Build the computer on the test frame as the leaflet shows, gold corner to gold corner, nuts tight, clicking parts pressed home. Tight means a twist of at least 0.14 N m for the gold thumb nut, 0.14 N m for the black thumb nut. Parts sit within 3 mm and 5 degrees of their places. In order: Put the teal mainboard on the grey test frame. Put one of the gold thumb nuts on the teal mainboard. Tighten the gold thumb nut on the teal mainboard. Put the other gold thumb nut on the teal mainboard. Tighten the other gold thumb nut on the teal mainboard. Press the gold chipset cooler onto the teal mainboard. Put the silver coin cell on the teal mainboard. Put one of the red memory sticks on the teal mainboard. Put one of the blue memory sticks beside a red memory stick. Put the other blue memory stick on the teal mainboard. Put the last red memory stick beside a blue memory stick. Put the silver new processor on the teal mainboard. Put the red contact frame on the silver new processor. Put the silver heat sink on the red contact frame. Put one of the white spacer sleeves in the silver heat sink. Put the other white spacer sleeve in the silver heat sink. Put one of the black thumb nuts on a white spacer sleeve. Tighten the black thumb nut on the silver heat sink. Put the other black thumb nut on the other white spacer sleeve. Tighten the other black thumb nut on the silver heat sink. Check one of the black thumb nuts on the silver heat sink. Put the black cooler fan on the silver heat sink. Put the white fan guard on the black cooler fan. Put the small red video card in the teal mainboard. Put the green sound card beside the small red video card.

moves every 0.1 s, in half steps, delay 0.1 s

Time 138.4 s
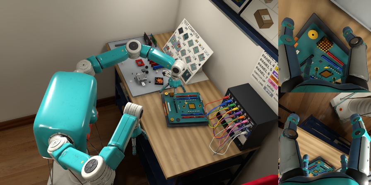C547 R506768424500600500482500598126t500427623i572500623m500572623r428500623e476722359 L572812546499600499491501600114t500564626i578500621m500437626r422500621e505750573

hold
hold
L497474500t500496500i495500500m500503500r505500500
L490450504500502500500t500495500i494500500m500504500r506500500
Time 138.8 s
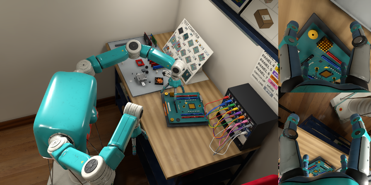C547 R507768424500600500482500598126t500427623i572500623m500572623r428500623e476722358 L572812546499600499491501600126t500572623i573500623m500428623r427500623e505750573

L466444517500510500500t500495500m500504500
L439454530500518500500t500497500i496500500m500504500r504500500
L418468543499526499500t500497500i495500500m500504500r504500500
L404484549500530500500i495500500r504500500
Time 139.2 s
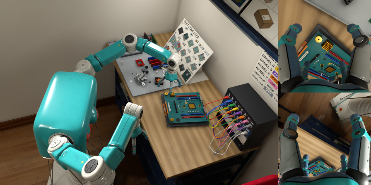C547 R506768424500600500482500598126t500427623i572500623m500572623r428500623e476722358 L563802550500600499500501600118t500566624i566500623m500434624r434500623e500744580

L398490552500532500500t500498500i496500500m500503500r504500500
L397492553501532501500t500497500i496500500m500503500r504500500e416486574
L396492552501532501500i496500500m500503500r504500500e413490566
L397492550501532501500t500497500i495500500m500503500r504500500e407496560
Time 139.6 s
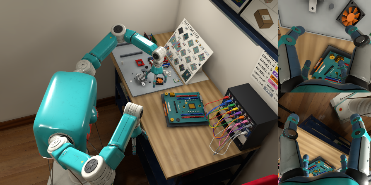C547 R507768424500600500482500598126t500427623i572500623m500572623r428500623e476722359 L540800562500600499524501597110t500562624i560500623m500438624r439500624e482740598

L398492552501532501500t500497500i495500500m500503500r504500500
L399492554501532501500t500497500i495500500m500503500r504500500
L398492552500532500500t500497500i495500500m500503500r504500500
L403498550500530500500t500497500i495500500m500503500r504500500
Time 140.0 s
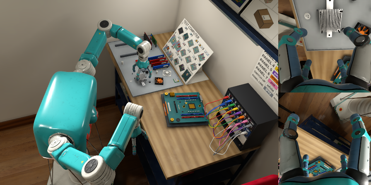C547 R506768424500600500482500598126t500427623i572500623m500572623r428500623e476722359 L518799573500600500548500588103t500558624i555500623m500442624r444500623e460740611

L424520540501522501500t500497500i495500500m500503500r504500500
L448540527501516501500t500497500i495500500m500503500r504500500
L473552513t500496500i495500500m500503500r504500500
L490552504t500496500i495500500m500503500r504500500
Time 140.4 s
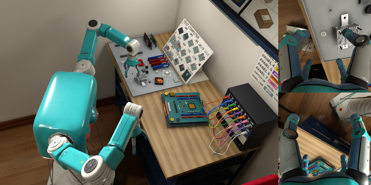C547 R506768424500600500482500598126t500427623i572500623m500572623r428500623e476722359 L503805580500600500561500579096t500555624i549500623m500445624r448500623e441744615

L499548501t500496500i495500500m500504500r504500500
L500540500t500497500i495500500r505500500
L499522499500500500500t500497500i495500500m500504500r505500500
Lt500497500i495500500m500504500r505500500
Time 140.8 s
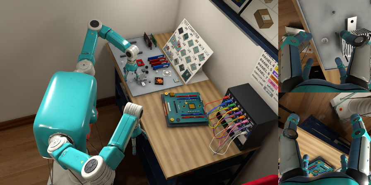C547 R506768424500600500482500598126t500427623i572500623m500572623r428500623e476722358 L502815581499600500561500579088t500550624i543500623m500449624r453500623e442744616

Lt500497500i495500500m500504500r505500500
L499498501t500496500i495500500m500504500r505500500
Lt500496500i495500500m500504500r505500500
Lt500496500i495500500m500504500r505500500
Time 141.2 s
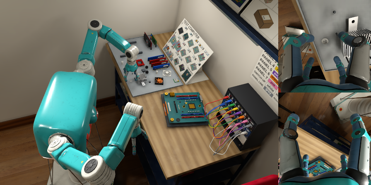C547 R506768424500600500482500598126t500427623i572500623m500572623r428500623e476722358 L502816581499600500561500579079t500546624i538500623m500453624r459500623e442744616

Lt500495500i495500500m500504500r505500500
L500508500t500495500i495500500m500505500r505500500
L500528500t500495500i495500500m500505500r505500500
L500538500t500494500i495500500m500505500r506500500
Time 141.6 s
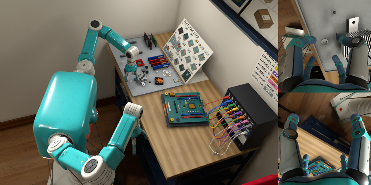C547 R506768424500600500482500598126t500427623i572500623m500572623r428500623e476722358 L502817581499600500561500579069t500540624i532500623m500458624r464500623e442744616

L500534500500502500500t500494500i495500500m500505500r506500500
L497522506t500494500i495500500m500506500r506500500
L494510514t500495500i495500500m500506500r506500500
L493508524t500495500i495500500m500505500r506500500
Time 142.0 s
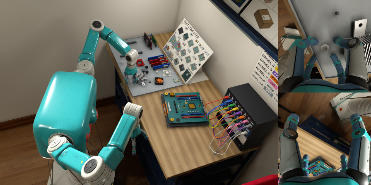C547 R506768424500600500482500598126t500427623i572500623m500572623r428500623e476722358 L502823581499600500561501579057t500532623i526500623m500462623r471500623e444745616

L489508528t500494500i495500500r506500500
L487506530t500495500i495500500r506500500
L489506528t500495500i495500500m500504501r506500500
L490506527t500495500i494500500m500504501r506500500
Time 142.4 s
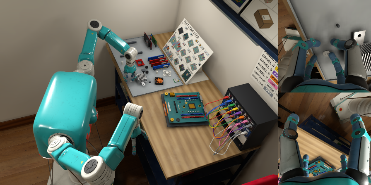C547 R506768424500600500482500598126t500427623i572500623m500572623r428500623e476722358 L500823586499600499561501579047t500526623i521500623m500465622r478500624e440745616

L489504528t500495500i494500500m500499501r506500500
L490490521t500495500i494500500r506500500
L494464509t500495500i494500500r506500500
L499448501t500495500i494500500r506500500
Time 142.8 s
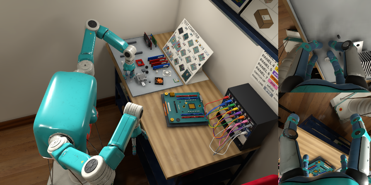C547 R506768424500600500482500598126t500427623i572500623m500572623r428500623e476722359 L499822591499600500561501579040t500519623i514500624m500466623r485500624e436745616

L500448500t500495500i494500499r507500499
L499460499t500495500i494500499r507500499
Lt500495500i494500500r506500500
L500494500t500495500i495500500r506500500
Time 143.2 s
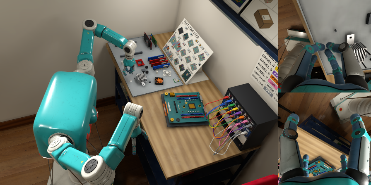C547 R506768424500600500482500598126t500427623i572500623m500572623r428500623e476722358 L499813591499600500562500579035t500513623i507500623m500465623r492500623e433744616

Lt500494500i496500500
Lt500494500
Lt500493499
Lt500495498i494500497m500504500r506500497
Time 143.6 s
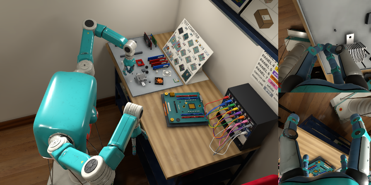C547 R506768424500600500482500598126t500427623i572500623m500572623r428500623e476722358 L499813591499600500562500579031t500509625i506500625m500464623r494500625e433744616

Lt500494496i491500495m500507498r509500495
L503498486t500494498i497500498m500505500r503500498
L511496463m500504501
L517502452m500503501r503500499
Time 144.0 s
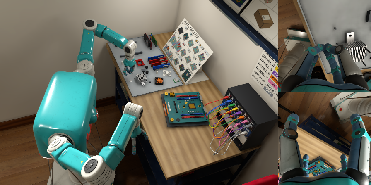C547 R506768424500600500482500598126t500427623i572500623m500572623r428500623e476722358 L500813588499600500562500579025t500508625i506500624m500470623r494500624e434744616

L514514457i497500499m500505500
L510514473m500506500
L503506489m500506500
Lm500505500
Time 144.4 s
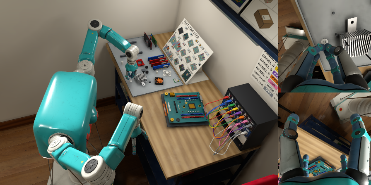C547 R506768424500600500482500598126t500427623i572500623m500572623r428500623e476722358 L503816581499600500562500579020t500508626i506500625m500475623r494500625e442744616

Lm500506499
Lm500506499
L500508500i497500498m500505500r503500498
L500528500t500495497m500504500
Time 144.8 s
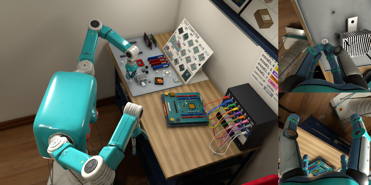C547 R506768424500600500482500598126t500427623i572500623m500572623r428500623e476722358 L503816581499600500562500579013t500508626i506500625m500481623r494500625e442744616

L499538501m500504500
L497536500t500495498m500505500
L496522504m500505500
L493508516t500495498m500505500
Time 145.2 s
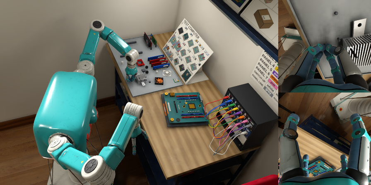C547 R506768424500600500482500598126t500427623i572500623m500572623r428500623e476722358 L503823581499600500562500579009t500508625i506500624m500486623r494500624e444745616

L490506524m500505500
L487506530m500505500
L487506530501498501500t500495498i497500499m500506500
L487506530m500507499
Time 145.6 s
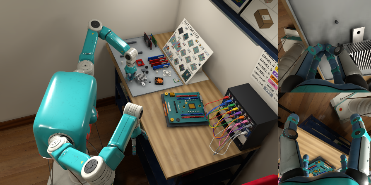C547 R506768424500600500482500598126t500427623i572500623m500572623r428500623e476722358 L501823585500600500562500579004t500508625i506500624m500490624r494500624e441745616

L490502527t500494497i496500498m500504498r504500498
L487502527t500491496i490500495m500509495r510500495
L490488521t500488494i485500492m500513492r515500492
L494466511t500486492i483500489m500516490r517500489
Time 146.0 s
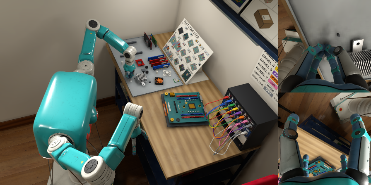C547 R506768424500600500482500598126t500427623i572500623m500572623r428500623e476722358 L499824590499600500561500579002t500507625i506500624m500492624r494500624e437744616

L499450501t500487493i485500491m500514492r515500491
L499446499i485500491r515500491
L499460499t500486492i484500490m500514491r516500490
L499480501m500514492r515500491
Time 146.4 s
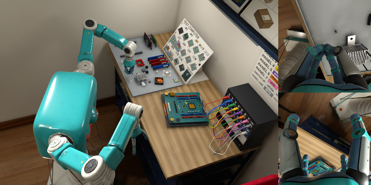C547 R506768424500600500482500598126t500427623i572500623m500572623r428500623e476722359 L499814591500600500561500579001t500507625i505500624m500492624r495500624e434744616

hold
Lt500489494i488500493m500510494r512500493
Lt500493496i493500496m500506497r507500496
hold
Lm500506497r507500496
L506498486i493500496
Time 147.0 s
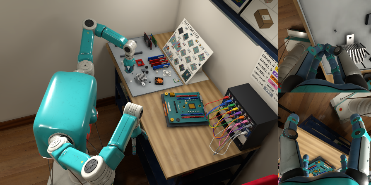C547 R506768424500600500482500598126t500427623i572500623m500572623r428500623e476722358 L499813591499600500561500579002t500507625i506500624m500492624r494500624e433743616

L514496463t500493496r507500496
L517502452
L514514457
L508516472
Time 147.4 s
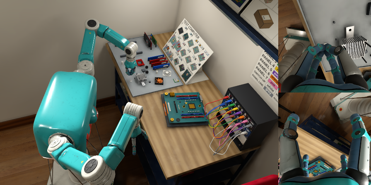C547 R506768424500600500482500598126t500427623i572500623m500572623r428500623e476722358 L501813585499600501561500579003t500508625i506500624m500492624r494500624e439744616

hold
Lr506500496
Li494500496
Lt500494496
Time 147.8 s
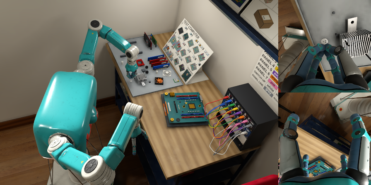C547 R506768424500600500482500598126t500427623i572500623m500572623r428500623e476722358 L503816581499600501561500579003t500508625i506500624m500492624r494500624e442744616

L500508500
L500528500r506500497
L499538501
L499534501
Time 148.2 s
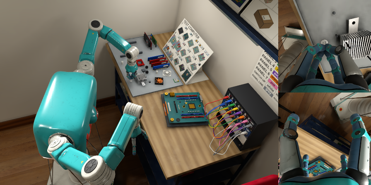C547 R506768424500600500482500598126t500427623i572500623m500572623r428500623e476722358 L503819581499600500561500579003t500508624i506500624m500492624r494500623e443744616

L497524506i494500497
L493508516
L490504524t500494497m500505497
L489504528499500501500i495500497
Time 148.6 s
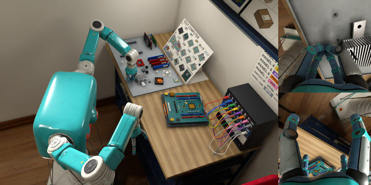C547 R506768424500600500482500598126t500427623i572500623m500572623r428500623e476722358 L502823582500600500561500579002t500508624i506500623m500492623r494500623e444745616

L487504527
L487504527r505500497
L489500526t500495497
L489500526
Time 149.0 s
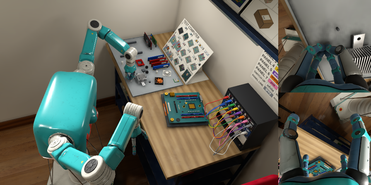C547 R506768424500600500482500598126t500427623i572500623m500572623r428500623e476722358 L500824587499600499561501579002t500507624i506500623m500491623r494500623e439744616

L492486520
L496464510
L499448501i495500497
L499446499e482502502
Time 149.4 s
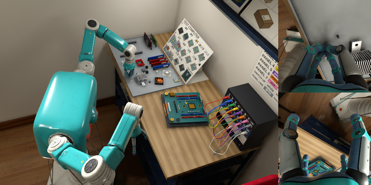C547 R506768424500600500482500598126t500427623i572500623m500572623r428500623e476722359 L499821591499600499561501579003t500508624i506500623m500492623r494500623e436744616

L500460500
L500480500t500495497
hold
hold
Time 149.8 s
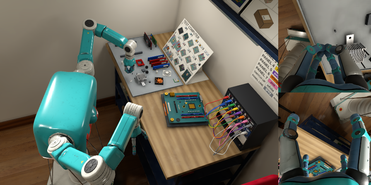C547 R506768424500600500482500598126t500427623i572500623m500572623r428500623e476722359 L499813591499600500561501579003t500508624i506500623m500492623r494500623e433744616

hold
L499488501
L499478501
L499482499r504500497
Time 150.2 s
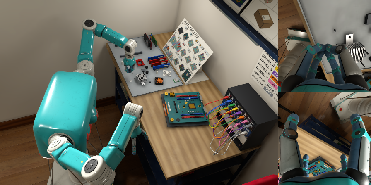C547 R506768424500600500482500598126t500427623i572500623m500572623r428500623e476722359 L499812591499600500561501579003t500508624i506500623m500492623r494500623e433744616

L499492499i496500497
hold
Li496500498
Lt500497498i499500499r502500499
Lt500504501i508500503m500495502r492500504
Lt500528507i541500509m500475507r459500509
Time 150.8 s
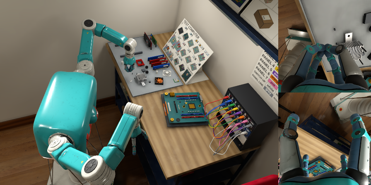C547 R506768424500600500482500598126t500427623i572500623m500572623r428500623e476722359 L499810591499600500561501579003t500508623i507500623m500492623r493500623e433744616

Lt500551505i570500498m500451505r430500498
Lt500557498i573500484m500449500r427500484
Lt500535495i554500476m500458494r447500478
Lt500517494i530500482m500475493r470500482
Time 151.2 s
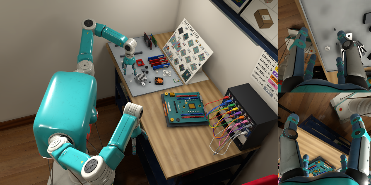C547 R506768424500600500482500598126t500427623i572500623m500572623r428500623e476722359 L499810591499600500561501579091t500556630i567500626m500451630r433500626e433744616

Lt500507496m500488495
hold
L500494500t500498499m500502499
L500474497t500488500m500511500
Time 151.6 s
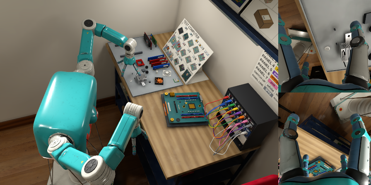C547 R506768424500600500482500598126t500427623i572500623m500572623r428500623e476722359 L499810591499600500561501579126t500574623i596500609m500428623r405500609e433744616

L501458490m500512500
L511466466500504500500t500490499m500511499
L519486443500506500500t500493499m500510499
L515510453500504500500t500494500m500511500
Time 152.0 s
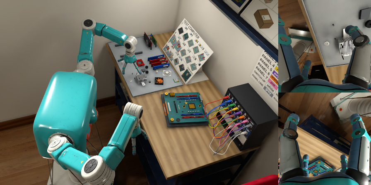C547 R506768424500600500482500598126t500427623i572500623m500572623r428500623e476722359 L500804588499600500562501578107t500561623i597500608m500441623r404500609e434743616

L507528479t500494500m500512500
L500522494t500494500m500513498
Lt500493500m500512495
L499498499500502500500t500492500m500512491
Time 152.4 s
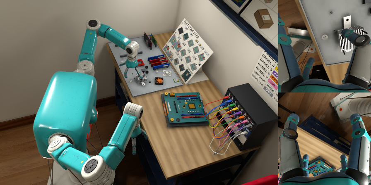C547 R506768424500600500482500598126t500427623i572500623m500572623r428500623e476722359 L502808581499600500564501577085t500553623i597500608m500455623r404500609e440743615

Lt500492500m500513490
Lt500492498m500512493
Lt500491495m500511497
Lt500489491m500503499
